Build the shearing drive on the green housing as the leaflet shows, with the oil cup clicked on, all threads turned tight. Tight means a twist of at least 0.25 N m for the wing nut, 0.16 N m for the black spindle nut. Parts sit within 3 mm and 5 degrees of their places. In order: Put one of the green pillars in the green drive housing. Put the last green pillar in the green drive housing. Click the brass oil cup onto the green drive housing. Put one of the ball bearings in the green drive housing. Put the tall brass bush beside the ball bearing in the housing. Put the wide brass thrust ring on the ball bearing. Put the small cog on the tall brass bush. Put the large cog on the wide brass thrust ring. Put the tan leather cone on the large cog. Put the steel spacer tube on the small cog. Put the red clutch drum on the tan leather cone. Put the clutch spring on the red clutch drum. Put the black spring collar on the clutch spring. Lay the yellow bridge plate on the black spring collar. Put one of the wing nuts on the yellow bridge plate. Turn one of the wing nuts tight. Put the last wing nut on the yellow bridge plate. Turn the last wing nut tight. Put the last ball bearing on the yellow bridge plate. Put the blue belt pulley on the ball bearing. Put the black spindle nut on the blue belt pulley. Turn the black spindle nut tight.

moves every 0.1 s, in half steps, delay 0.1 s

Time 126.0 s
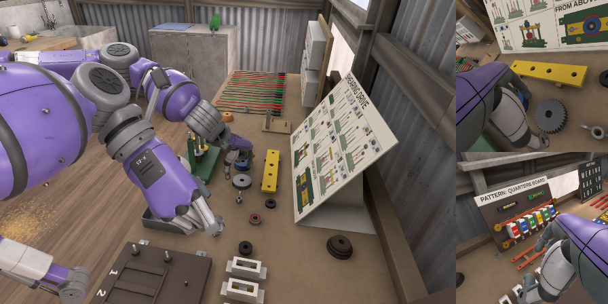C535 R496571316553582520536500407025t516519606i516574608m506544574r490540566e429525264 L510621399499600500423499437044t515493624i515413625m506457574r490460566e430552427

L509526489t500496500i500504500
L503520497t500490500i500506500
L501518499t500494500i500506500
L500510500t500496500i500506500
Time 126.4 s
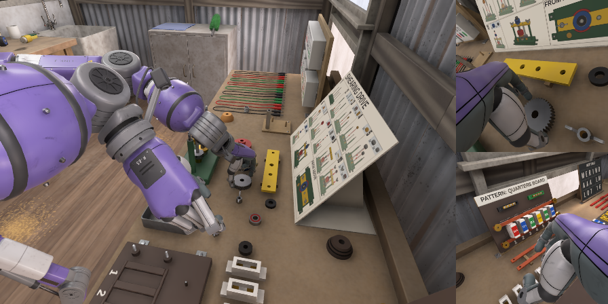C535 R496570316553582520536500407025t516519606i516574608m506544574r490540566e429525264 L512626396499600500423499437036t515488624i515417625m506457574r490460566e432556422

L500504500t500502500i500505500
Lt501500500i500502500
Lt501492500i501508500m500500499r500500499
Lt501483498i502515498m500500497r500500497
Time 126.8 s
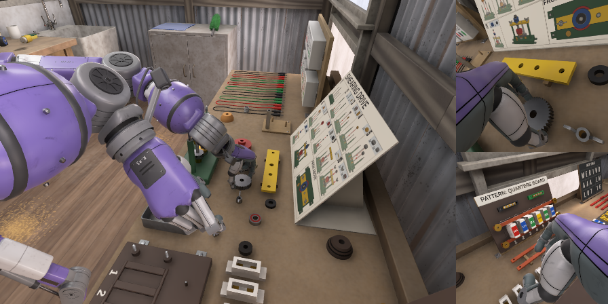C535 R496571316553582520536500407025t516519606i516574608m506544574r490540566e429525264 L512627396499600500423499437034t515488624i514421625m506457574r490460566e432556421

Lt501480497i502519497
Lm500500497r500500497
Lt501479497i502521496m500500497r500500497
Lm500500497
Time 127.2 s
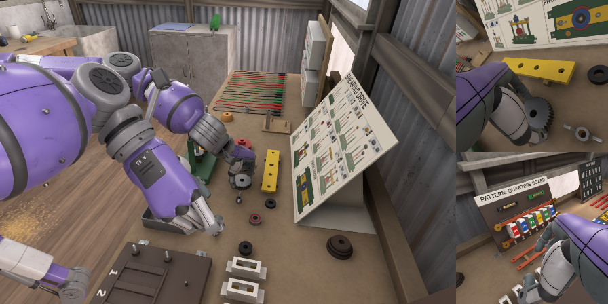C535 R496571316553582520536500407025t516519606i516574608m506544574r490540566e429525263 L512627396499600500423499437031t515485624i515422625m506457570r490460562e432556421

Lm500500497r500500497
L500498500m500500497r500499497
L500490500
L500476500m500500497r500499498
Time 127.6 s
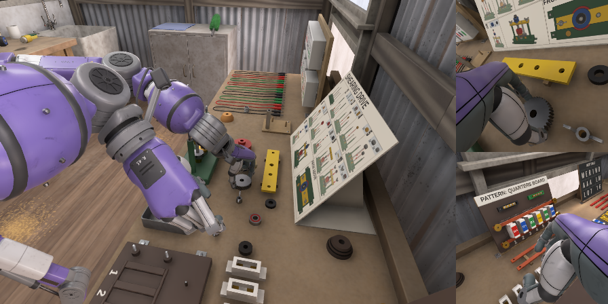C535 R496571316553582520536500407025t516519606i516574608m506544574r490540566e429525264 L512626396499600500423499437031t515485624i515422625m506457566r490459559e432556421

L497452503e498468513
L494428505m500499498r500499498e497452517
L490404510501498499500
L487390512
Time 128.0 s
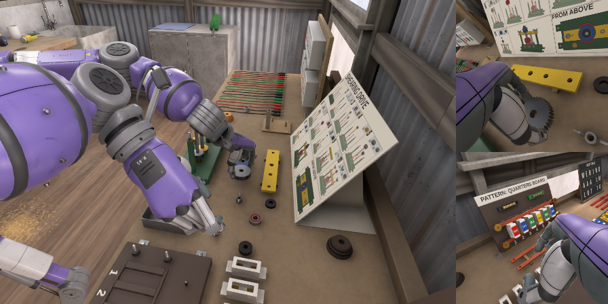C535 R496570316553582520536500407025t516519606i516574608m506544574r490540566e429525264 L511615397500600500423500437031t515485624i515422625m506456564r490458557e432551424

L484384515
L482386516
L478388520e481444526
L474392527e471446533
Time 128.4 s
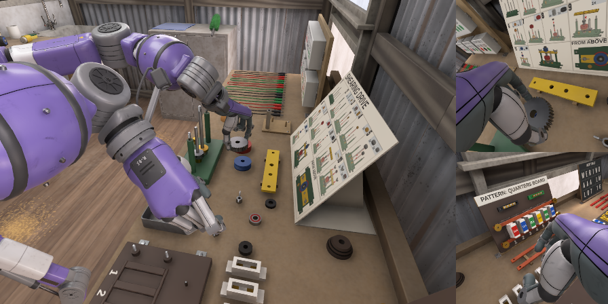C535 R496571316553582520536500407025t516519606i516574608m506544574r490540566e429525264 L507592400500600500423500436031t515485624i515422625m506456563r490458556e428540430

L458410542e463452545
L441430560500498500500
L431454573
L424480579
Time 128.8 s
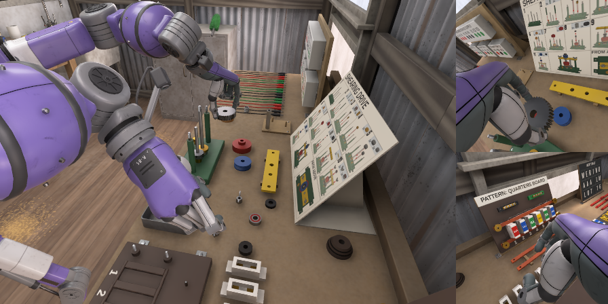C535 R496570316553582520536500407025t516519606i516574608m506544574r490540566e429525263 L498575410501600500423501436031t515485624i515422625m506456563r490458556e420530440

L424494579
L427500574
L447512555e445508546
L472520529
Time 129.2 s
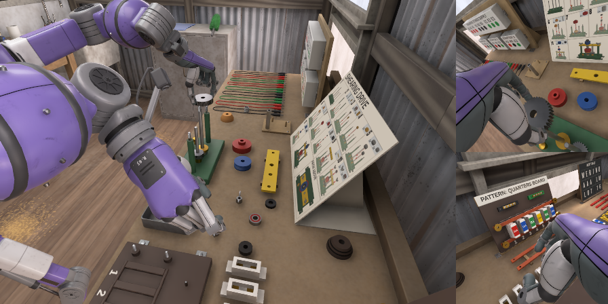C535 R496571316553582520536500407025t516519606i516574608m506544574r490540566e429525263 L482574426501600500424501435031t515485624i515422625m506456563r490458556e405532456

L490516510
hold
hold
hold
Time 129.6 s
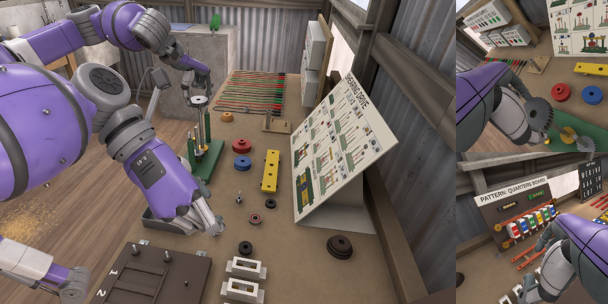C535 R496571316553582520536500407025t516519606i516574608m506544574r490540566e429525263 L480576428501600500424501436031t515485624i515422625m506456563r490458556e401533460

L503504500
L503510500
L503514500
L501514499
L500518500
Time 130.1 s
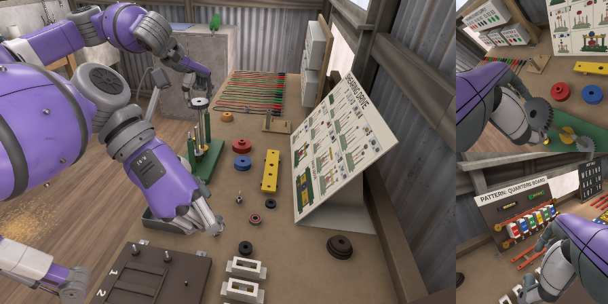C535 R496571316553582520536500407025t516519606i516574608m506544574r490540566e429525263 L481578429500600500424501436031t515485624i515422625m506456563r490458556e401533459

L500522500499500499500
L499518501493498496500t500480496m500499499r500499500
L497510503488498490500
L496506504479500484500
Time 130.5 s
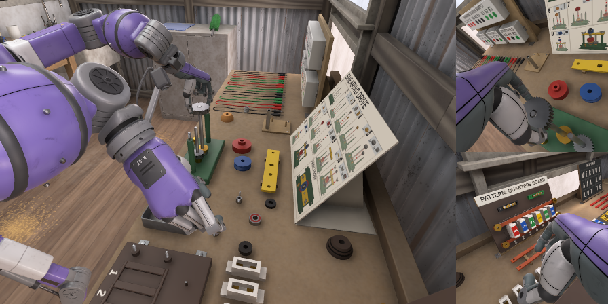C535 R496571316553582520536500407025t516519606i516574608m506544574r490540566e429525263 L481583428502600499424500435032t515485624i515422625m506456563r490457556e401535460

L496508504475502479500
L496506507472500476500
L496506507471500475500
L496508504471500475500
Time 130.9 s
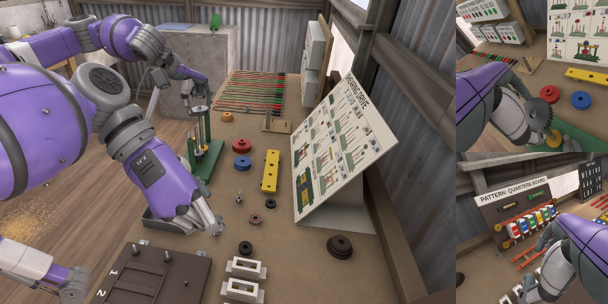C535 R496571316553582520536500407025t516519606i516574608m506544574r490540566e429525263 L480584429515597482424500435032t514485624i515423625m506455563r490457556e392540466

L496510504472500476500
L496508504478500482500
L497506503486500488500
L499502501492500494500
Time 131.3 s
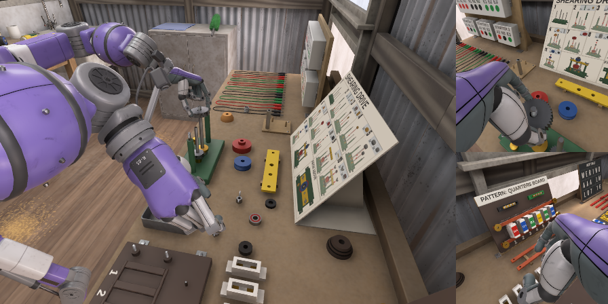C535 R496571316553582520536500407025t516519606i516574608m506544574r490540566e429525263 L480585429530589465424500435032t514485624i515423625m506455563r490457556e382545470

Lt502479496
hold
hold
L500512500
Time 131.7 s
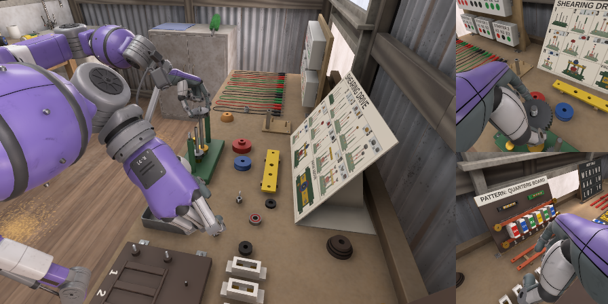C535 R496571316553582520536500407025t516519606i516574608m506544574r490540566e429525263 L480586429533586462424500435032t514485624i515423625m506455563r490457556e381546471

L500530500
L500556500
L500572500e503510500
L500580500
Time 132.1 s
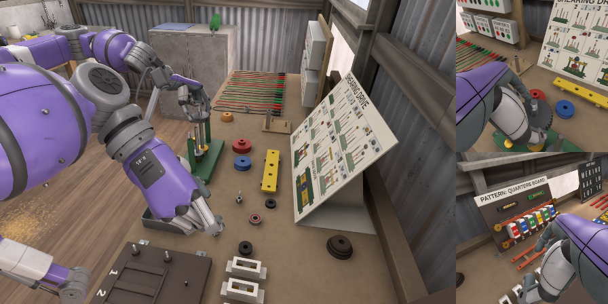C535 R496570316553582520536500407025t516519606i516574608m506544574r490540566e429525263 L480591429533586462424500435032t515485624i515423625m506455563r490457556e381547471

L500580500
L500578500
L500572500
L500552500
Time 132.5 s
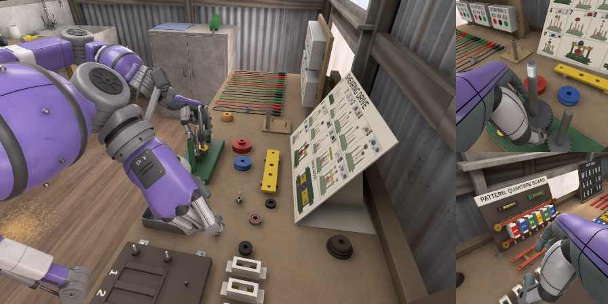C535 R496571316553582520536500407025t516519606i516574608m506544574r490540566e429525264 L480608429532586462424500435032t515485624i514423625m506455563r490457556e383551470

L500532500
L500514500
hold
hold
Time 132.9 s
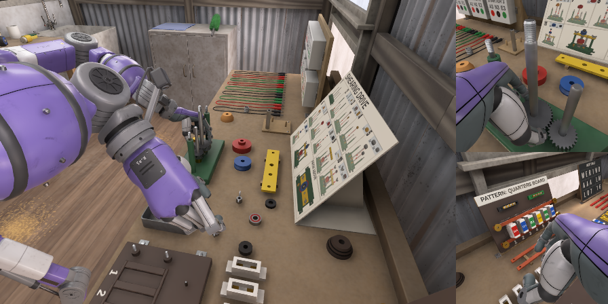C535 R496571316553582520536500407025t516519606i516574608m506544574r490540566e429525264 L480616429533586462424500435032t515485624i514423625m506455563r490457556e384553470

Lt502485498i502515498
Lt501495500i501505500
Lt500501500i500499500
Lt500501500i500499500
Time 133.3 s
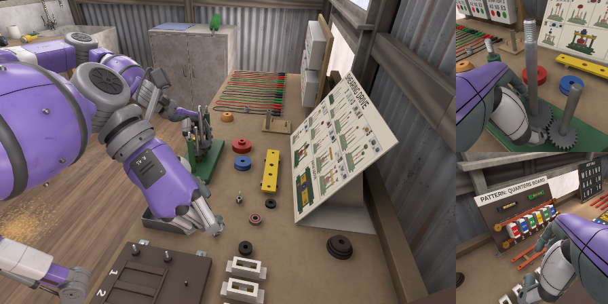C535 R496571316553582520536500407025t516519606i516574608m506544574r490540566e429525264 L480616429533586462424500435033t515486624i515422625m506455563r490457556e384553470

Lt500502500i500498500
Lt500502500i500498500
Lt500505500i500495500m500501502r500501501
Lt500503500i500496500m500501506r500501505
Lr500503507
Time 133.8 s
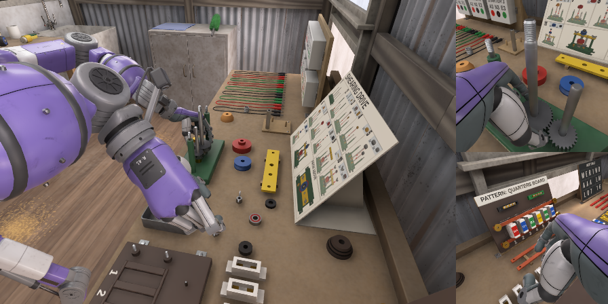C535 R496571316553582520536500407025t516519606i516574608m506544574r490540566e429525263 L480616429533586462424500435039t515490624i515417625m506455564r490457556e384553470

Lm500500506r500502507
Lm500500506r500501505
Lr500500503
Lm500500503
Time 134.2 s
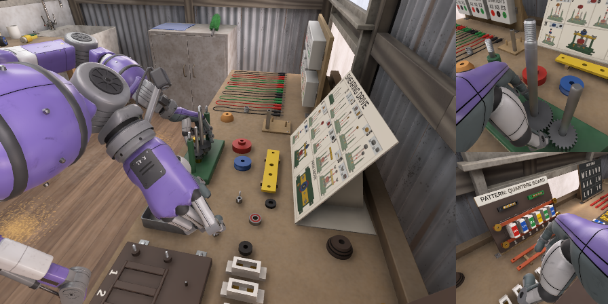C535 R496571316553582520536500407025t516519606i516574608m506544574r490540566e429525263 L480616429533586462424500435041t515491624i515416625m506456572r490459565e384553470

Lm500500502
L500498500
L500482500
L500464500
L500448500
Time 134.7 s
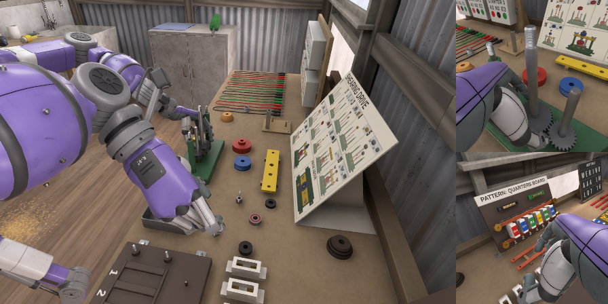C535 R496571316553582520536500407025t516519606i516574608m506544574r490540566e429525263 L480613429533586462424500435041t515491624i515416625m506456574r490459565e384553470

L500438500r500500501e490480504
L500430500e490478504
L500432500e490480504
L500434500e496482501
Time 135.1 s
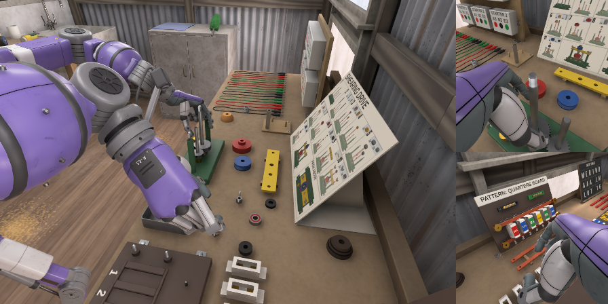C535 R496571316553582520536500407025t516519606i516574608m506544574r490540566e429525263 L480600429533586462424500435041t515491624i515416625m506456574r490459566e382549471

L497432503
L488444514
L478456526
L472460540
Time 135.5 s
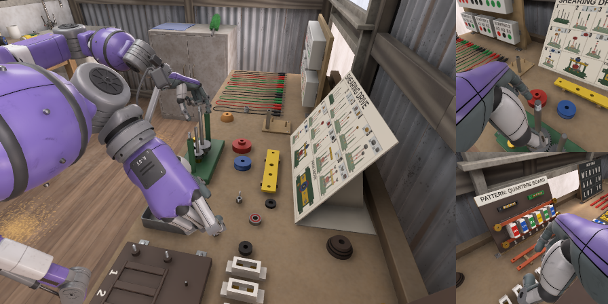C535 R496571316553582520536500407025t516519606i516574608m506544574r490540566e429525263 L479588431533586462424500435041t515491624i515416625m506456574r490459566e379546471

L473460550500496500500t500502500i500497500
L492488565500486497500
L511526582500478497500
L524550590499472499500
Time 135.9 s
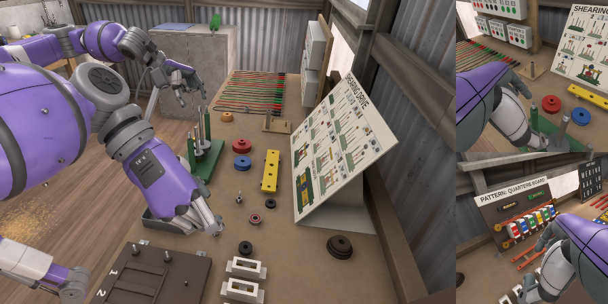C535 R496570316553582520536500407025t516519606i516574608m506544574r490540566e429525263 L475583443536586464428501430043t515493624i515413625m506456574r490459566e371547473

L527556593497470497500
L527558593499470496500
L525558591499470496500
L527556590499470496500
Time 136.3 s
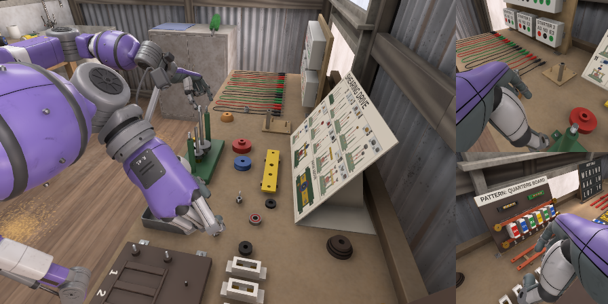C535 R496571316553582520536500407025t516519606i516574608m506544574r490540566e429525263 L481594462544585471444501417044t515493624i515413625m506456574r490459566e371549473

L529556593499470496500e533502494
L528556592499470496500
L528556592499470496500
L527558590500470497500
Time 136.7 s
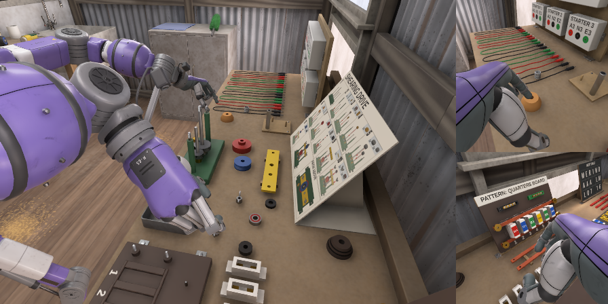C535 R496571316553582520536500407025t516519606i516574608m506544574r490540566e429525263 L487606482552583479463500407044t515493624i515413625m506456574r490459566e378550472

L527554587500470497500
L520540566500476497500
L516528543500484497500
L509512522
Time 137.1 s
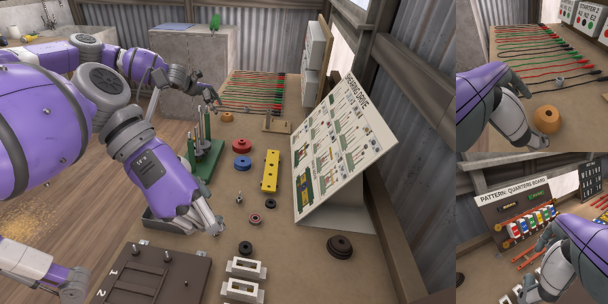C535 R496571316553582520536500407025t516519606i516574608m506544574r490540566e429525263 L492616498556582489480500402044t515493624i515413625m506456574r490459566e388554468

hold
L500500500
hold
L501502499
L510508499
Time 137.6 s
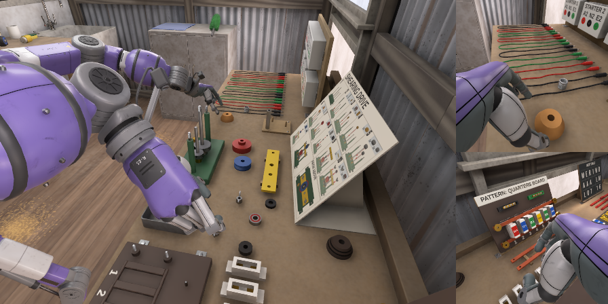C535 R496571316553582520536500407025t516519606i516574608m506544574r490540566e429525263 L492617499557582490482500402044t515493624i515413625m506456574r490459566e390555467

L520516495
L531528493
L536534491e546514473
L529534492
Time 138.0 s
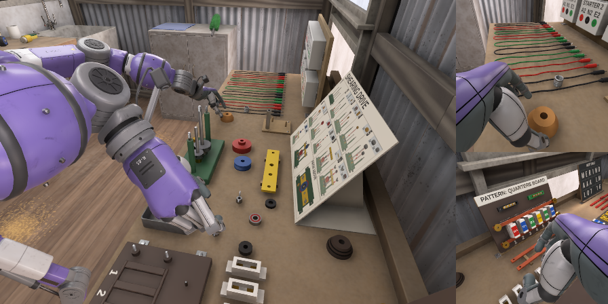C535 R496571316553582520536500407025t516519606i516574608m506544574r490540566e429525264 L497621498557582490482500402044t515493624i515413625m506456574r490459566e394557465

L514524498t500497500i500503500
L503522500t500492500i500508500
L503518500t500499500i500501500
Lt501494500i501505500m500500499r500500499
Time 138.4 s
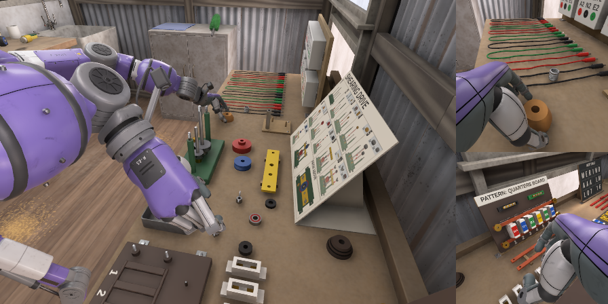C535 R496570316553582520536500407025t516519606i516574608m506544574r490540566e429525264 L500626498557582490482500402037t515489624i515418625m506456574r490459566e400560461

L500504500t500490499i501509499m500500497r500500497
Lt500488499i501512499
Lm500500497r500500497
Lt499487499i501511499m500500497r500500497
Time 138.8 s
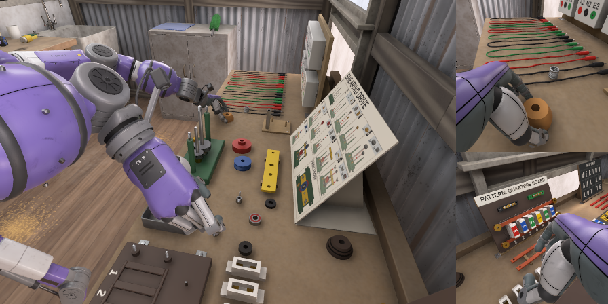C535 R496571316553582520536500407025t516519606i516574608m506544574r490540566e429525263 L500627498557582490482500402034t516487624i515420625m506456572r490459564e401560461

Lm500500497
Li501512499m500500497r500500497
Lm500500497r500500497
hold
Lm500500497r500499497
hold
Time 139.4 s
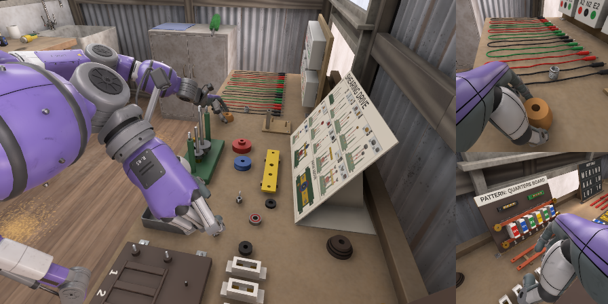C535 R496571316553582520536500407025t516519606i516574608m506544574r490540566e429525263 L500627498557582490482500402033t516486625i515421625m506456567r490459559e401560461

L500494500m500500497
L500482500m500499498r500499499
L499460496
L493440490500504500500
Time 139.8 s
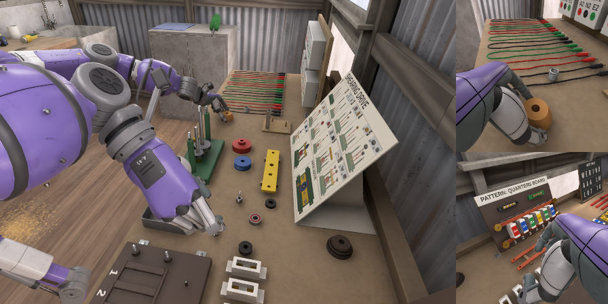C535 R496571316553582520536500407025t516519606i516574608m506544574r490540566e429525263 L500625498557582490482500402034t515486625i515421625m506455563r490458557e400560461

L484418477500510500500
L476406465499514501500e442454532
L470398457499518501500e438456530
L470398454500518500500e441466525
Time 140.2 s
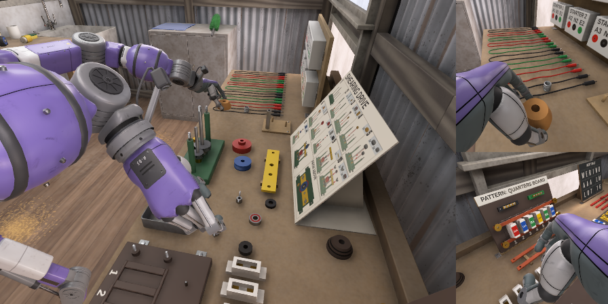C535 R496571316553582520536500407025t516519606i516574608m506544574r490540566e429525263 L496608492556582486475500403034t515486625i515421625m506455563r490458556e392553467

L470400454500518500500e446472521
L471404451499520501500t502487499r500499499
L468408439499520501500
L467418430500520500500
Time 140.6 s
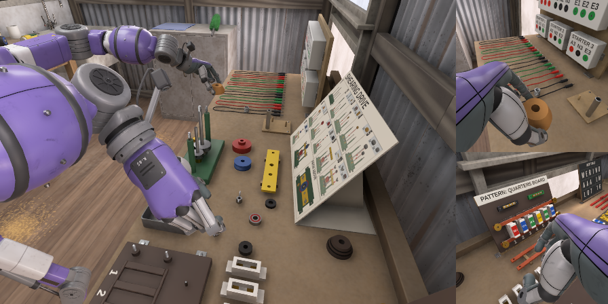C535 R496571316553582520536500407025t516519606i516574608m506544574r490540566e429526263 L490587482553582479463500407034t515486625i515421625m506455563r490457556e380547471

L466434414500522500500
L466452405499522501500
L467472397499520501500
L467486391499520501500
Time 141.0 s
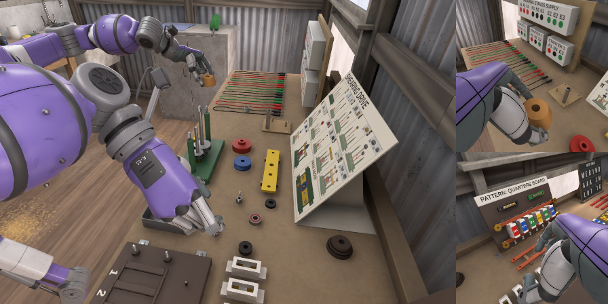C535 R496571316553582520536500407025t516519606i516574608m506544574r490540566e429526263 L483575464550582471450500414034t516486625i515420625m506455563r490457555e373545473

L468496390499518501500
L473500392499518501500
L491500394499518501500e521488494
L512502407499518501500e540482490
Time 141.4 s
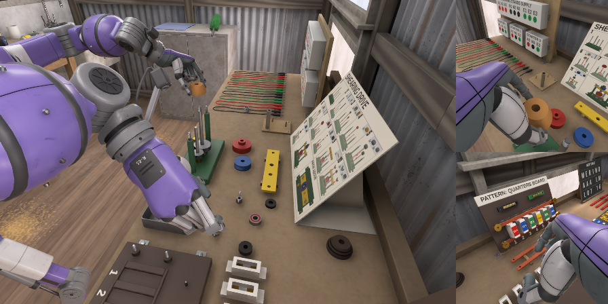C535 R496571316553582520536500407025t516519606i516574608m506544574r490540566e429526263 L476574441545582465439500421034t516486625i515420625m506455563r490457555e372546473

L521512437500512500500e540488490
L518522464500508500500e524496494
L510516488
hold
